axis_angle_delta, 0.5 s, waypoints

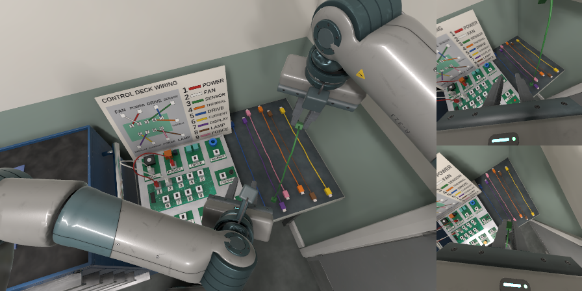R 623 -402 386, 16 -7 -98, -44 -90 -1, 15. L 525 -272 258, 69 -20 -70, -28 -96 0, 35. Base. Camera 335 -225 805, 49 2 -87, -4 -100 -5

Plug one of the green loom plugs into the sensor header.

right position: 0.4 -0.1 5.3; rotation: 0.21 0.24 -0.95 31.9; gripper: 0.0
left position: 0.0 0.0 0.0
base: 0.0 0.0 0.0
